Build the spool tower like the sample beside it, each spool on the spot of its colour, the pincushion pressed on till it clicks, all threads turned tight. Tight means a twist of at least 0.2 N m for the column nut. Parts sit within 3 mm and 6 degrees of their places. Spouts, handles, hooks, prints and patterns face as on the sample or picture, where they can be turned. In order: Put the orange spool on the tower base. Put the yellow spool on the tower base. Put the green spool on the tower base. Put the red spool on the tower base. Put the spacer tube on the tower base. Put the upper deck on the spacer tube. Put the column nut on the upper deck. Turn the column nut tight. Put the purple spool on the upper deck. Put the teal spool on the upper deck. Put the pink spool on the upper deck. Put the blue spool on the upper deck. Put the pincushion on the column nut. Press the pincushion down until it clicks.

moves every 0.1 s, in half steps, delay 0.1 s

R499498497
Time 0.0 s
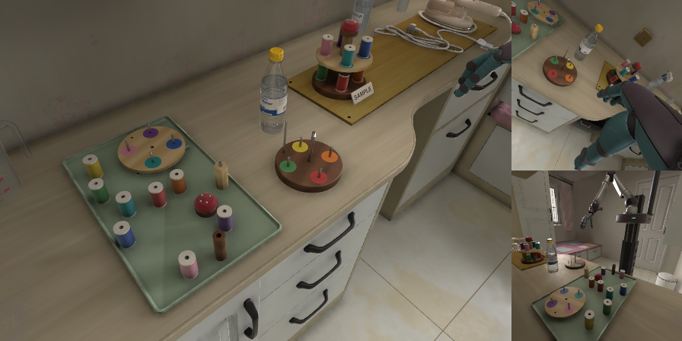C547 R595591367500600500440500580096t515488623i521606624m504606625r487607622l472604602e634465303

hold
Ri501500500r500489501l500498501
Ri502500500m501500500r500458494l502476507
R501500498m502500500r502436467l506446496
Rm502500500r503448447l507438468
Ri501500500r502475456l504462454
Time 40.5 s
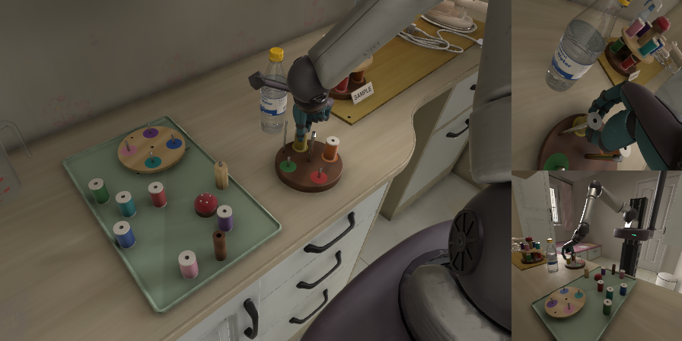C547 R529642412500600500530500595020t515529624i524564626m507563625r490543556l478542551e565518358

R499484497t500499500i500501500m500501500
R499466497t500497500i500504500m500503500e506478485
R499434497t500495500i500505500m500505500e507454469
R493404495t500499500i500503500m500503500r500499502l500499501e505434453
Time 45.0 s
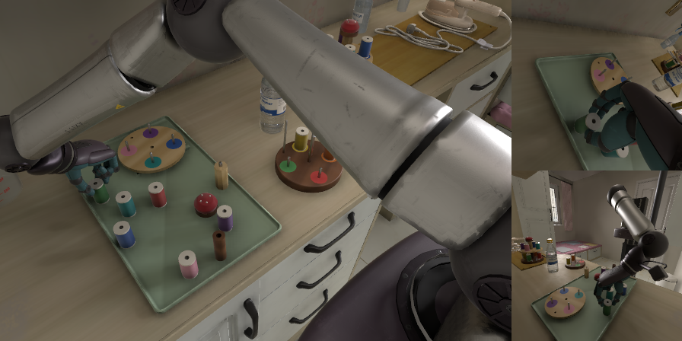C547 R421646374500600500530500595023t515527625i524565626m507564626r490540566l478540559e490547345

Rt502512496i499493498m499493497r500500497l501500498
Rt502518494i499492497m499492496
Rt502516495m500493497r500500497l501500497
R504492501t502517495i499490497m500492497r500500497
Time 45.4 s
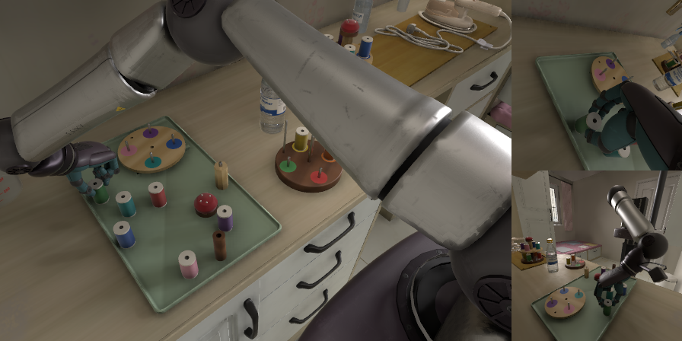C547 R421646374500600500530500595020t515528624i524564625m506562625r490540564l479540558e490547344

R504476501t501516496l500500498
R518454504500502500500r500500497l500500498
R541432509500506500500
R575426515500508500500t501517495r500501497l500501498
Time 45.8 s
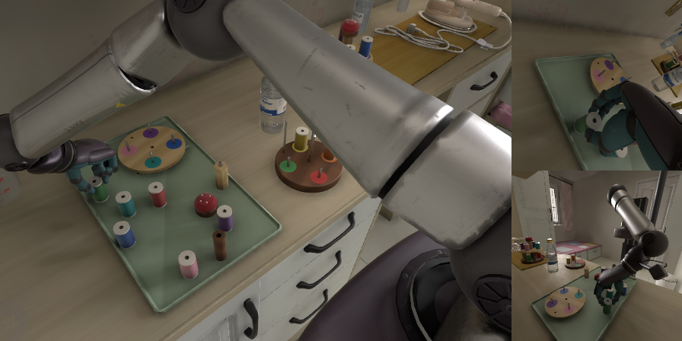C547 R421644374501600500530500595020t515528624i524564625m506562625r490540561l479540555e491545345

R609436523500512500500
R633450528500512500500r500501498l500501498
R642460531500514500500
R646464531500514500500r499501499l500501498
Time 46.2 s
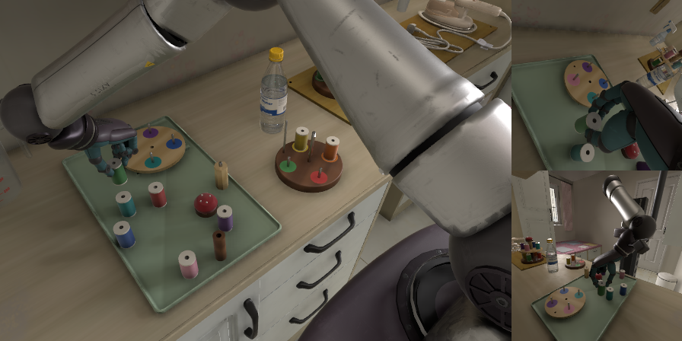C547 R436634377500600500535500594020t515528624i524564625m506562625r490541558l479541553e502532350

R646464531500516500500
R648464531500516500500e603438515
R646464531500514500500m500493498r500501499
R646464531498514499500
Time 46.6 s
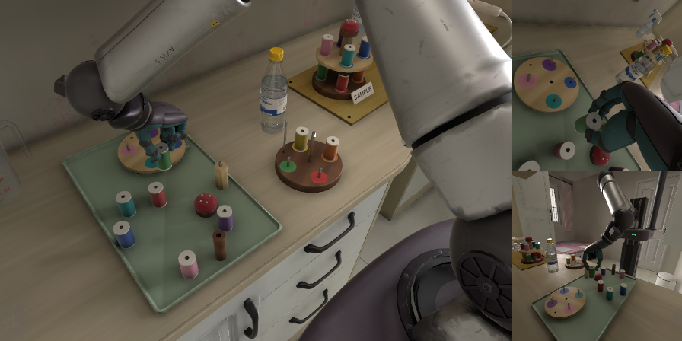C547 R459628382500600500543500590020t515528624i524564625m506562625r490541557l478542551e518521353

R646464531498514499500
R646464531498516499500
R646466531500516500500
R646464531501514498500
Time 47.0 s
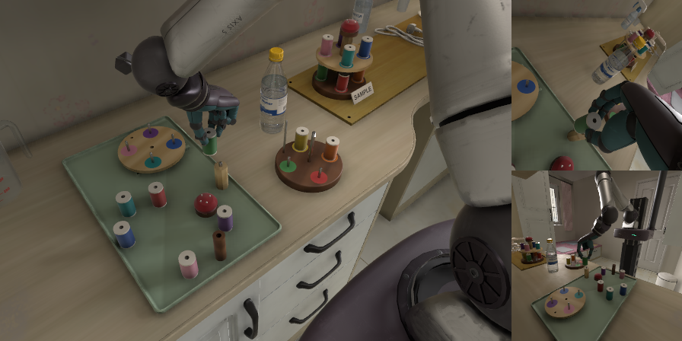C547 R482622388500600500550500587020t515528624i524564625m507562626r490542556l478542551e535511352

R646464531501514498500
R643476529501514498500e586462470
R635498527500514500500
R609534521500512500500
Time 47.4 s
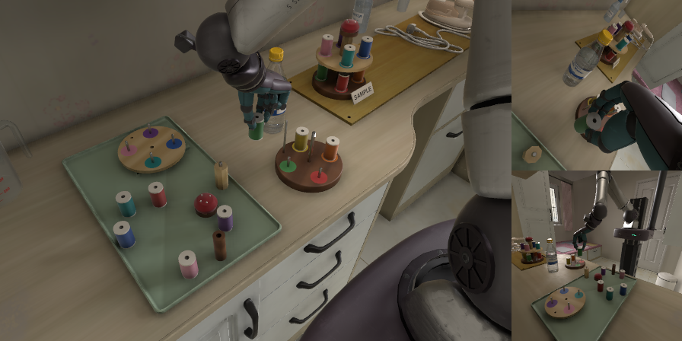C547 R505617393500600500556500583020t515528624i524564625m507562626r490542556l478542551e550502347

R574574514
R538592506
R516584502
R506558500
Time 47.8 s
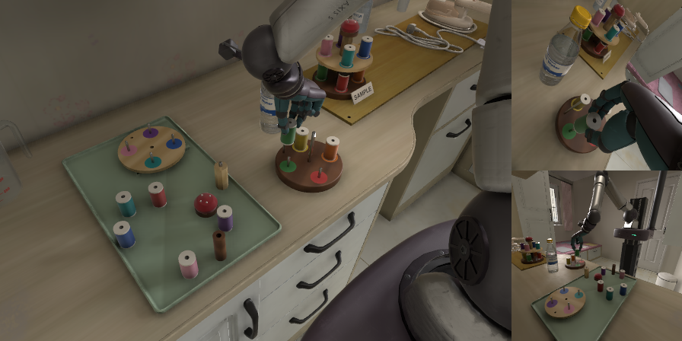C547 R520626396500600500561500580020t515528624i524564625m507562626r490542556l478542551e556505350

R503530497
hold
hold
hold
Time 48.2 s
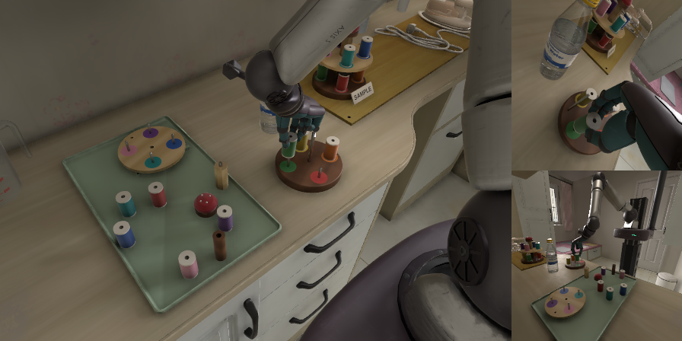C547 R520633396500600500561500579020t515528624i524564625m507562626r490542556l478542551e554510354

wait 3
R499500497
hold
hold
Rt503517495i497490497r500501500
hold
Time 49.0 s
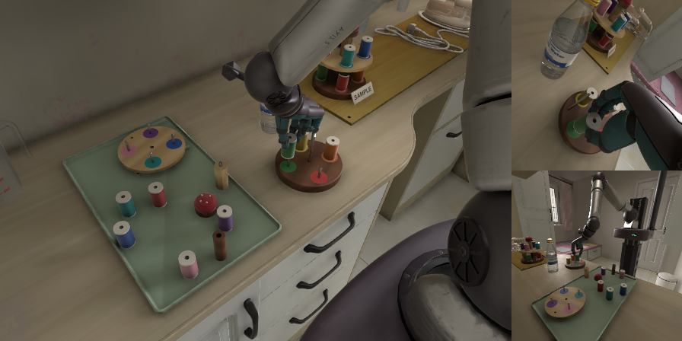C547 R520634396500600500561500580020t515528624i524564625m507562626r490542556l478542551e554510354

hold
R503494497
R504490495
Rt500517495i499490497
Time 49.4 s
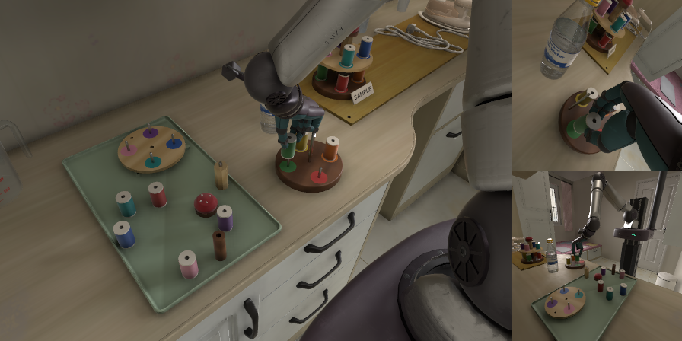C547 R520633396500600500561500580020t517528624i523564625m506561625r490543556l478542551e554510354

R503494497
hold
hold
R503504499
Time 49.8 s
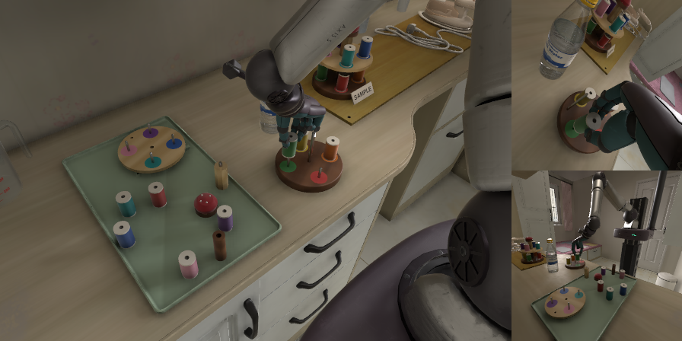C547 R520632395500600500561500580020t516528624i523564625m506561625r490543556l478542551e554509353

R503508497
R501514496
R501518498
R501528498t499517495
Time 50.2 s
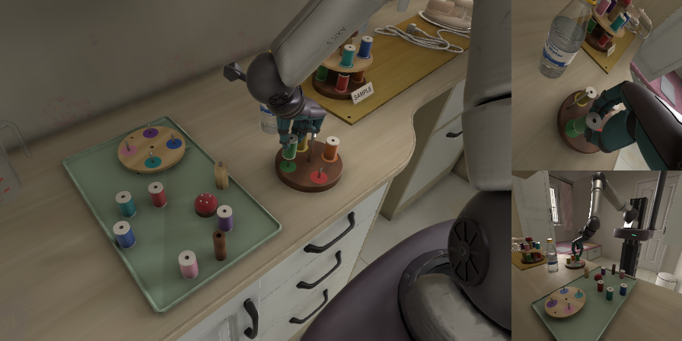C547 R521634395500600500561500580020t516528624i523564625m506561625r490543556l478542551e554510354

R500534500
R501538498e496534522
R499532497
R501522498
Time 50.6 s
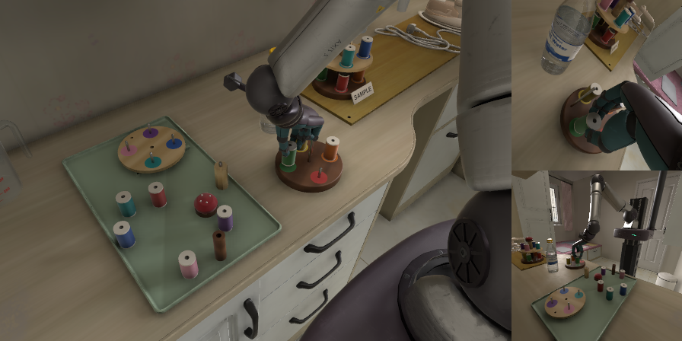C547 R521639395500600500561500580020t515528624i523564625m506562626r490543556l478542551e553514356

hold
hold
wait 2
R501498498t500509498i500495499m500497499
R501494498t501500500i500499500m500499500
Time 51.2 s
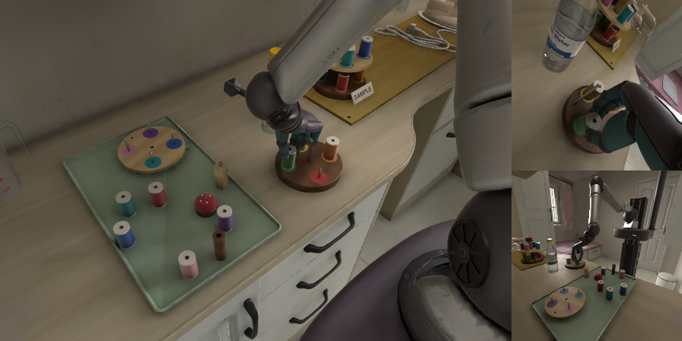C547 R521642395500600500561500580020t515528624i523564625m506562626r490543556l478542551e553517358

R501484498t500498500i500502500m500502500
R499470497t500496500i499504500m500504500
R497442497t499492500i500509500m500512500r500499502l500499501
R491416497t500499500i500502500m500505500r500498504
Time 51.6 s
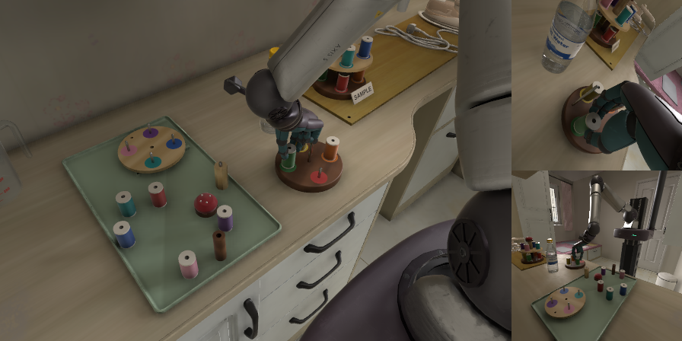C547 R520640395500600500561500579025t515526624i523567626m506564626r490543556l478542551e553515357

R472396490t500494500i500507500m500509500r500499503l501498505
R449396481i500504500r500499506l501499504
R419428470r500499505e470470476
R395470461r500499505l500500502
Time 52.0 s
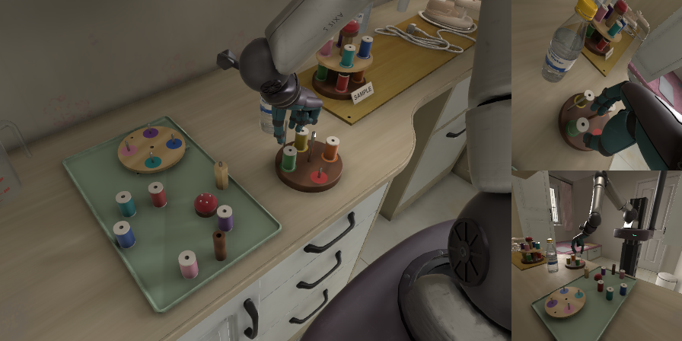C547 R517625394500600500561500579040t515520624i523574626m507574626r490541560l479540555e554505349

R381506458r500500502
R376526456r500500502l500500502
R374532453
R374534453m500500499l500500502
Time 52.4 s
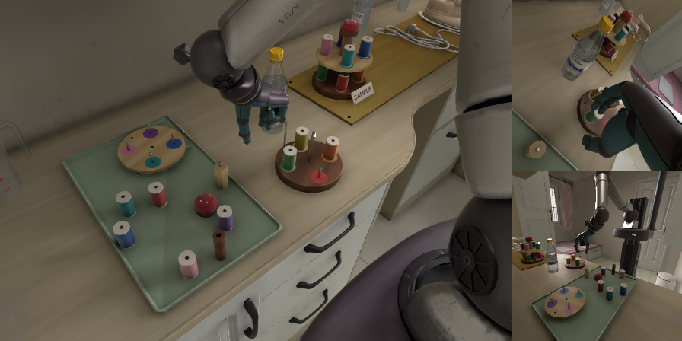C547 R499623388500600500561500580043t515518624i523575626m507576626r490540565l478540557e544507351

R374534453
R374536455
R374536455
R376534454l501499501
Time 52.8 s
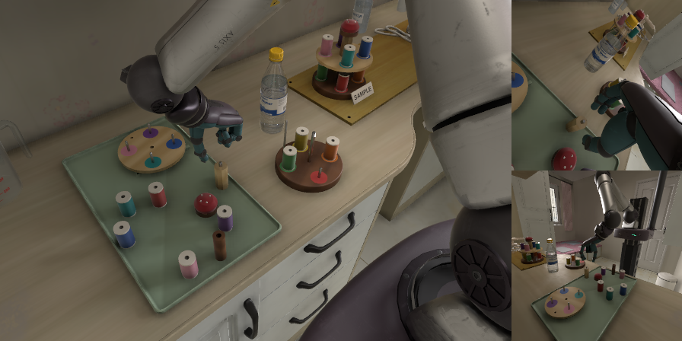C547 R479629381500600500561500580043t515518624i523575626m507576625r490540566l478540559e527516354

R384532457
R395528461
R416524469
R440516478
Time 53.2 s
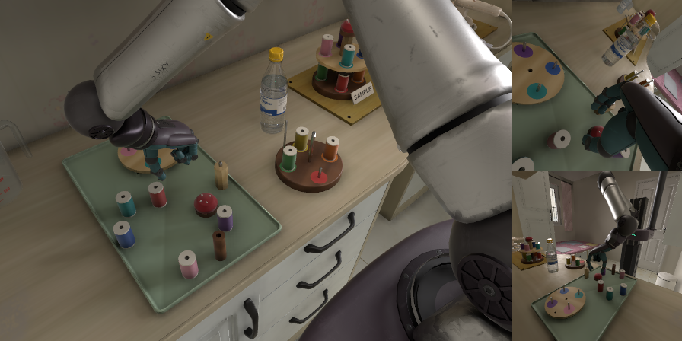C547 R459634374501600500561500579043t515518624i523575626m507576625r490540566l479539560e512526353

R466508488
hold
hold
hold
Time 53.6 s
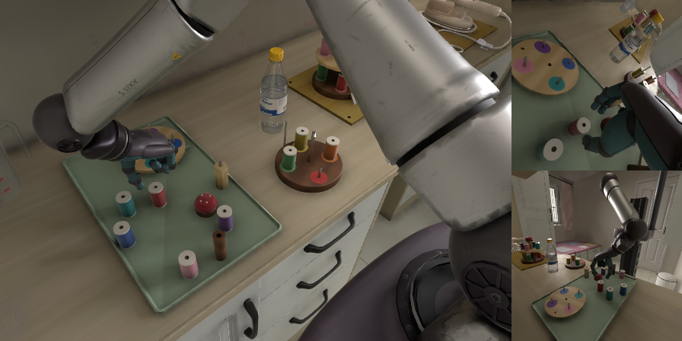C547 R451636372501600500561500579043t515518624i523575626m507576625r490540566l479539560e505530351

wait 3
R504498501
hold
hold
R504508501
R504520501e497520508
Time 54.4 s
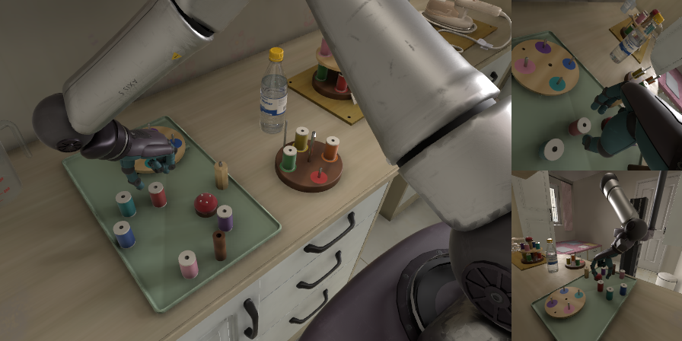C547 R451636372500600500561500580043t515518624i523575626m507576625r490540566l479539560e506530351

R504538501
R504548500t500506500i500493500m500495500
R504548500t500512500i500487500m500489500
R503540499t500512500i500487500m500489500
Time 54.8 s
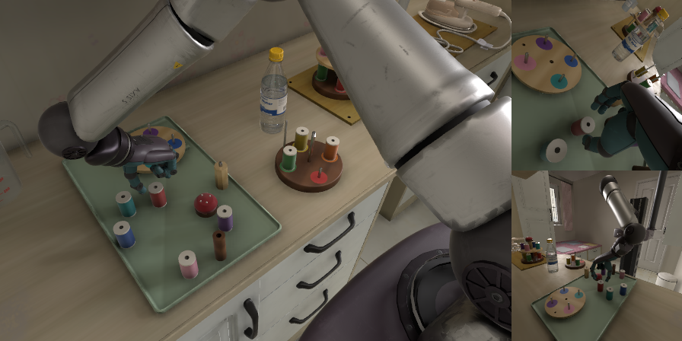C547 R451641372500600500561500579041t515519624i523574626m507575625r490540566l479539560e505534352

R503524499t500510500i500493499m500490500
Rt500501500i500496499m500495500
Rt500505498i500497499m500499499r500500499
Rt501512496i499494499m499497498r500500497l500500498
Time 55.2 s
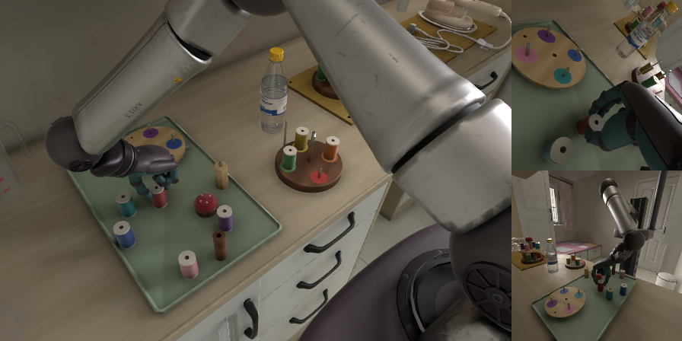C547 R451646372500600500561500580022t515527625i524563625m507565626r490540566l479539560e503537352

Rt501518494i499492498m499494497l501500497
Rr500500497
R503492499i499491497m500492497r500500497l501501497
R502480501t501515496r500500497
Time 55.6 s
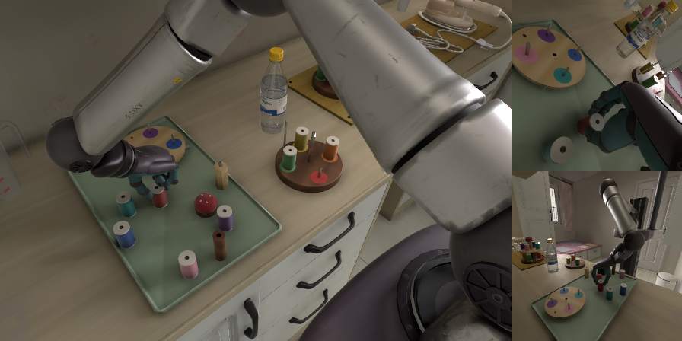C547 R451646372500600500561500580019t515529624i524562626m506565625r490540563l479539557e503537352

R506456500r500500497l500500498
R514428503r500500497l500500498
R532406505
R556396510r500501497l500501498
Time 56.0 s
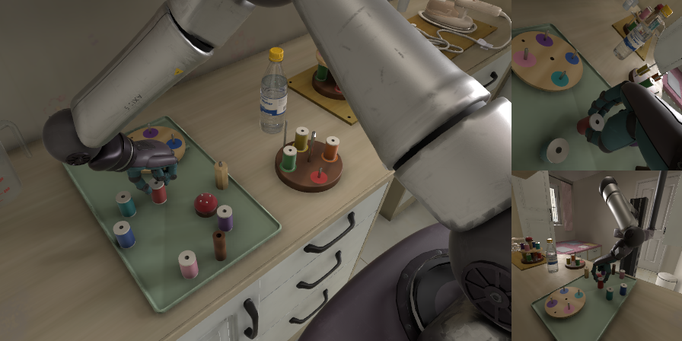C547 R452641372500600500561500579019t515529624i524561625m506565625r491540560l479539554e505533352

R584408514
R608430519
R626458521r499501499l500501499
R635482522
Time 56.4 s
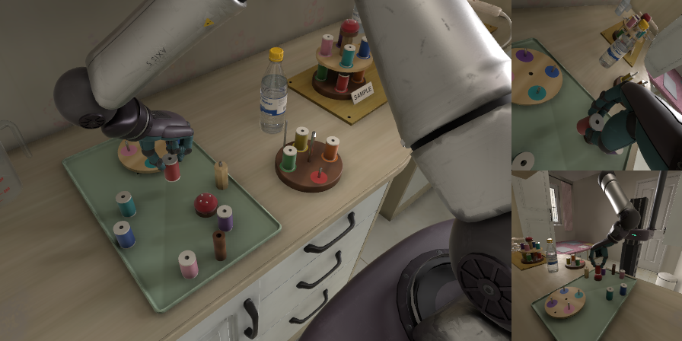C547 R463626374500600500561500580019t515529624i524561625m506565625r491541557l479540552e517519352

R638496524e595458503
R638504524r500502499l500501499
R638508524
R638510524
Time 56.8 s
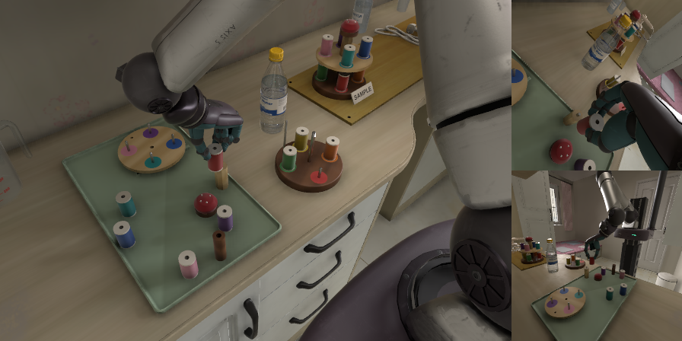C547 R484625378500600500561500580019t515529624i524561625m506565625r490542556l478541551e532511352

R638510524
R638508524
R638510524
R637512523e581482483
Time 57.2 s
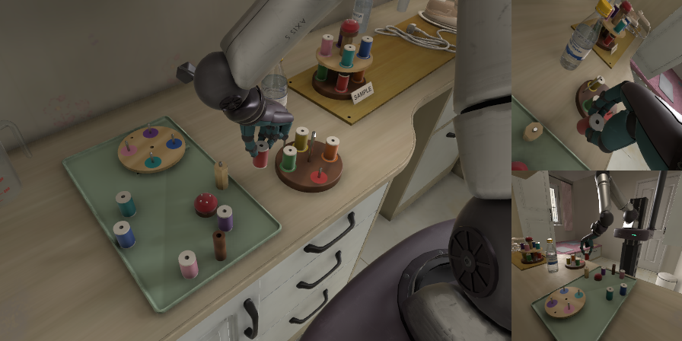C547 R506626382500600500561500580019t515529624i524561625m506565625r490543556l478542551e546506350

R633518521
R623522518
R601528514
R571530509
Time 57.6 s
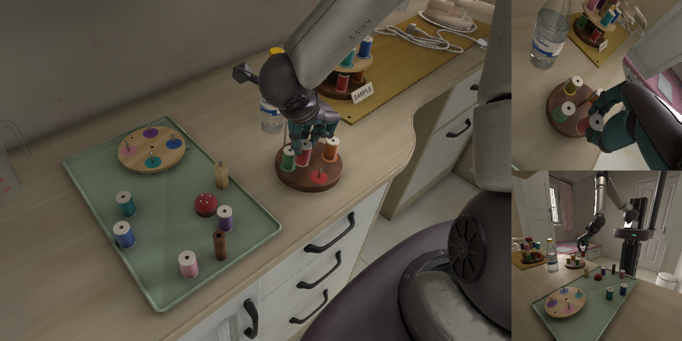C547 R528629386500600500561500580019t515529624i524561625m506565625r490543556l478542551e558503347

R541526505
hold
hold
hold
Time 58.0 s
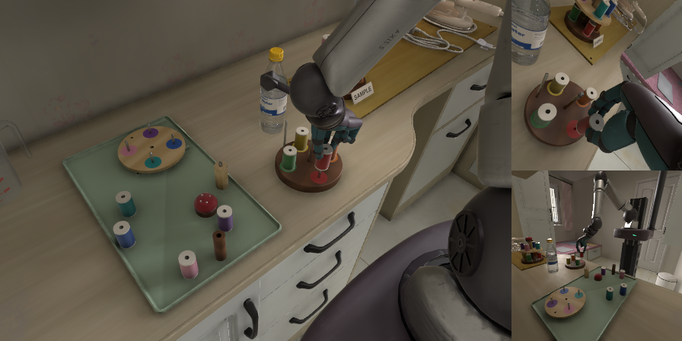C547 R537633387500600500561500580019t515529624i524561625m506565625r490543556l478542551e562505348

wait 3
R499500497
hold
Rt502516496m500491497
hold
hold
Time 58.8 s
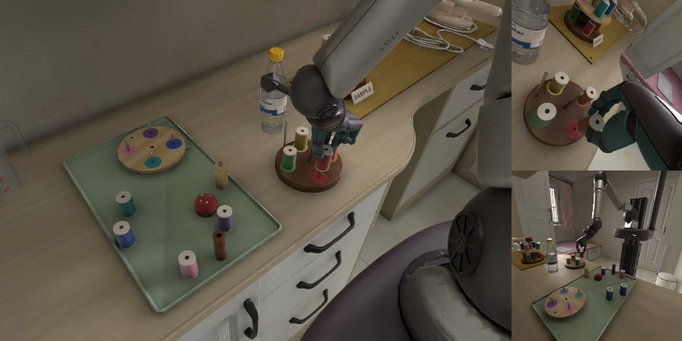C547 R537634387500600500561500580019t515529624i524561625m506565625r490543556l478542551e562505349

R497498501
R497500503
R497504503
R500510500
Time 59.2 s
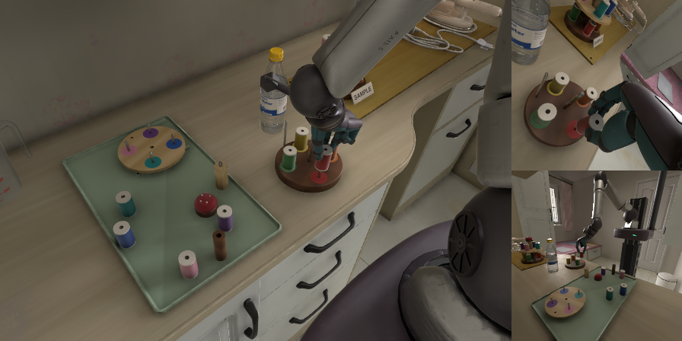C547 R536634388500600500561500580019t515529624i524561625m507565625r490543556l478542551e562505349

R501514498
R501518498
R498526499
R498534499
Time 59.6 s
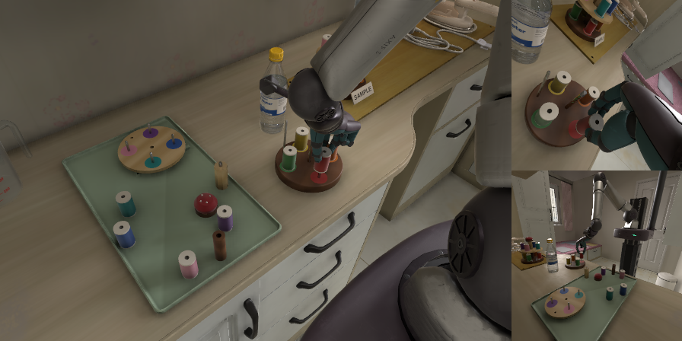C547 R536636388500600500561500580019t515529624i524561625m507565625r490543556l478542551e562507350

R499536497t502513496i498493498m500493497
R501530498t502512496m500494497e502530522
R501520498t502511497i498494499m500494498
Rt501512497i499494498
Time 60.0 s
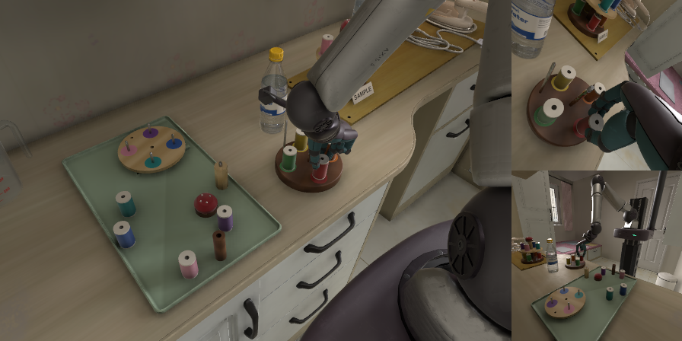C547 R536641388500600500561500580019t516529624i524562625m507564625r490543556l478542551e561512354

R501502498t501516496i499492498m499493498
Rm499493497
hold
Rt501513496
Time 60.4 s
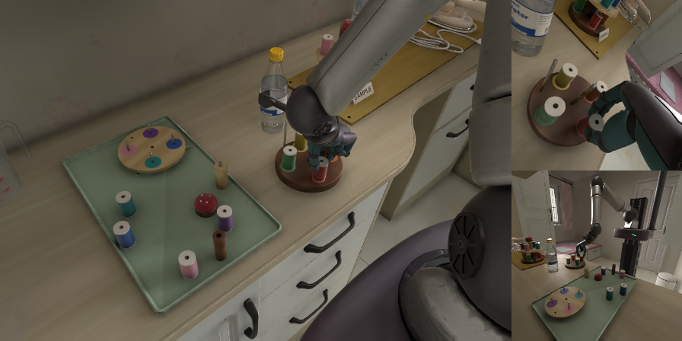C547 R536642388500600500561500580019t516529624i524562626m506565625r490543556l478542551e562513355

Rt500507498i499496499m500497499
Rt500501500i500501500m500500501
R501490498t500498500i500502500m500502500
R501480498t500496500i500504500m500504500
